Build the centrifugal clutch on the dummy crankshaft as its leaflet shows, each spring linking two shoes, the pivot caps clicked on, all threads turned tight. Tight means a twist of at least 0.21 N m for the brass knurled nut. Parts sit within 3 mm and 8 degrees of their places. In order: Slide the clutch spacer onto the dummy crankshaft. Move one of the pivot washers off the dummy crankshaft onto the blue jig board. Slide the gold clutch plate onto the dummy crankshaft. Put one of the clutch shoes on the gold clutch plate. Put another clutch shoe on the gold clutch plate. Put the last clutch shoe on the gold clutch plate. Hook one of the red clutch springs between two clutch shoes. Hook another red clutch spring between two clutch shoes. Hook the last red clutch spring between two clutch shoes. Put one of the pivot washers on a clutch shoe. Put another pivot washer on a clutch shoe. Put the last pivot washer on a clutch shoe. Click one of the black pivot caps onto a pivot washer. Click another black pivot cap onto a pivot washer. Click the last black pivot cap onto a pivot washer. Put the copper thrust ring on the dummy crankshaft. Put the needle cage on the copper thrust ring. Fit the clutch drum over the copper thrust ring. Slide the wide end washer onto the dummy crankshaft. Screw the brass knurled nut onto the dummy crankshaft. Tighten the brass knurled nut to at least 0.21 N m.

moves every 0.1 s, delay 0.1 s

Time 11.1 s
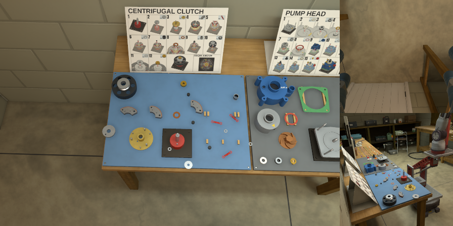C567 R434719191500600500497500400126t518426647i518574647m482574647r482426647e514609205

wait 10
B500500496
B500500485
B500500471
B500500457
B500500445
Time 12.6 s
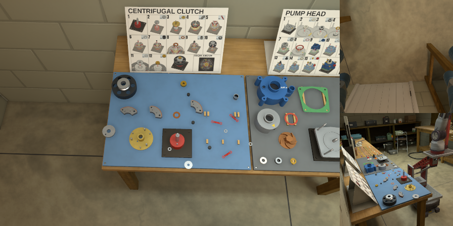C567 R433719203500600500489500401126t518426647i518574647m482574647r482426647e514609211

B500500436
B500500430
B500500427
B500500427
B500500431
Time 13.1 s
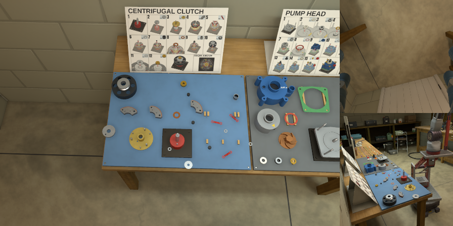C567 R438719245500600500464500407126t518426647i518574647m482574647r482426647e518609232

B500500437
B500500446
B500500458
B500500472
B500500486
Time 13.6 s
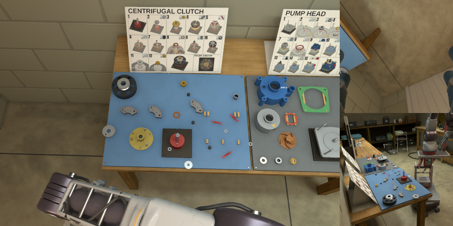C567 R447719273500600500448499415126t518426647i518574647m482574647r482426647e524609246

hold
hold
hold
hold
hold
B500500493
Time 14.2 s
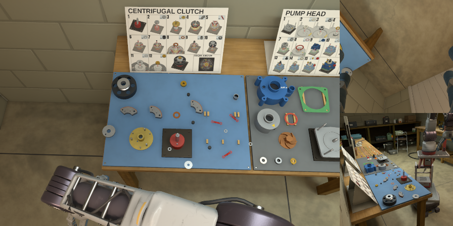C567 R448719274500600500447500415126t518426647i518574647m482574647r482426647e524609246

B500500477
B500500460
B500500453
B500500458
B500500474
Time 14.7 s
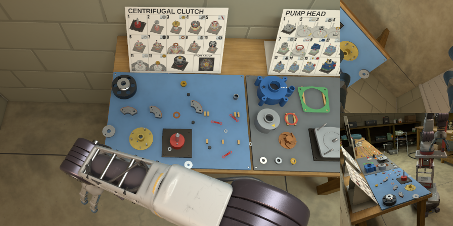C567 R456719291500600500438500422126t518426647i518574647m482574647r482426647e528609253

hold
hold
hold
hold
hold
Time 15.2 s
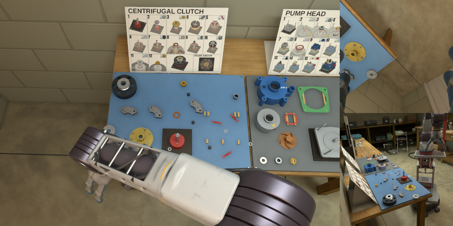C567 R459719295500600500436500424126t518426647i518574647m482574647r482426647e530609256

hold
R499503501e499503501
R498509501e498508502
R498515502e498514503
R499520501e499517503
R499525501e497519504
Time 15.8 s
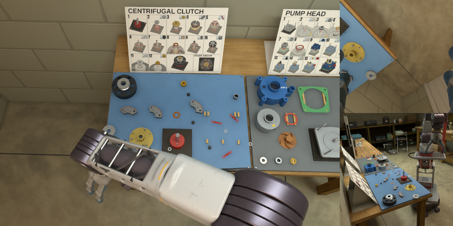C567 R458726296500600500436500424126t518426647i518574647m482574647r482426647e529614257

R500526500e497519504
R500523500e499519503
R500520499e500519502
R500520499e500519502
R500520499e500519502
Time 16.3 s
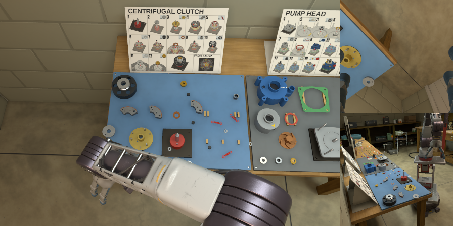C567 R458738296500600500436500424126t518426647i518574647m482574647r482426647e529625259

R500521500e500519502
R501520500e501519502
R501519500e502519501
R501520499e501520501
R501522499e500520502
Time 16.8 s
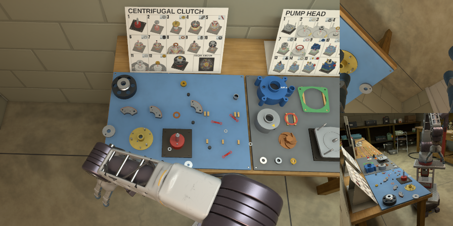C567 R458749295500600500436500424126t518426647i518574647m482574647r482426647e529635260

R500521500e500520502
R501520500e501520501
R501519499e502520501
R501517499e503520500
R501513499e504518499
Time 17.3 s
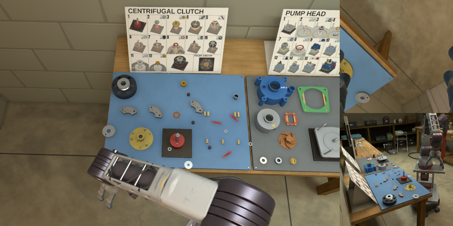C567 R459760295500600500436500424126t518426647i518574647m482574647r482426647e530646261

R501506499e503510499
hold
hold
hold
hold
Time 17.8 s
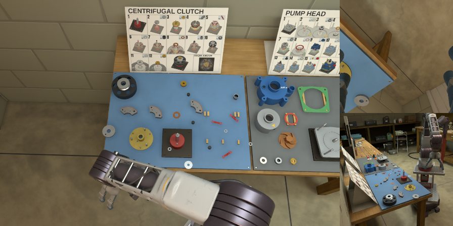C567 R459761295500600500436500424126t518426647i518574647m482574647r482426647e531648260

R499502504t500501500
R497504508500501500500t500504500i500496500m500496500r500504500
R496505512500503500500t500507500i500493500m500493500r500507500
R495506515500506500500t500509500i500490500m500490500r500510500
R494507519500511500500t500510500i500490500m500490500r500510500
R493509523500516500500t500508500i500490500m500490500r500510500
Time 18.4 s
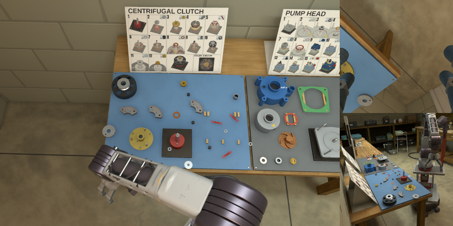C567 R457764301500600500431500428113t518435647i518564647m482564647r482436647e525649264

R492510525500519500500t500506500i500490500m500490500r500510500
R491510525501520500500t500505500i500489500m500489500r500511500
R492510524501521500500t500506500i500489500m500489500r500511500
R492509524500521500500t500507499i500489497m500489497r500511497
R492509524500520500500t500508500i500489493m500489493r500511493
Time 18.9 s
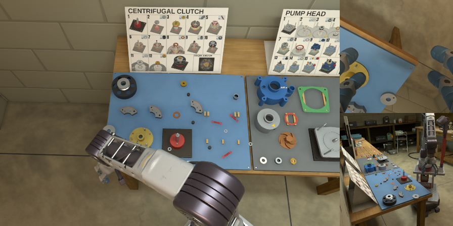C567 R453769314500600500409500458085t518447647i518548647m482548647r482452647e515652272

R492510525501520500500t500508500i500490489m500490489r500510489
R492510525501521500500t500508496i500490487m500490487r500510487
R492510525500521500500t500509492i500496493m500496493r500504493
R492509524500520501500t500509489i500497495m500497495r500503495
R492510524501520501500
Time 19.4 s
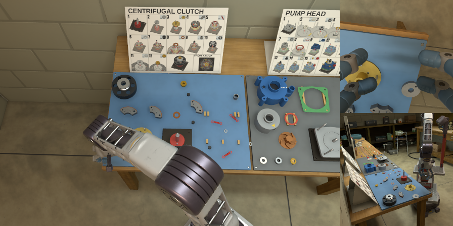C567 R448774327500600499400500495056t518461641i518533633m482533633r482467633e507656282

R492510524501521500500t500503495
R492510525500521500500t500502496
R492510525500520500500t500503496
R492510524500520500500t500502501i500497499m500497499r500503499
R492510524500521500500t500503502i500493498m500493498r500507498
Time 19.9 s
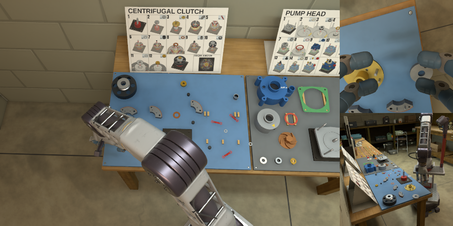C567 R444779341500600499406500533048t518467632i518531631m482531631r482469631e500661292

R492511524501521500500t500501498i500501500m500501500r500499500
R493512524501520500500t500500497
R493512523500520500500
R493513523500520500500
R493514521501518500500
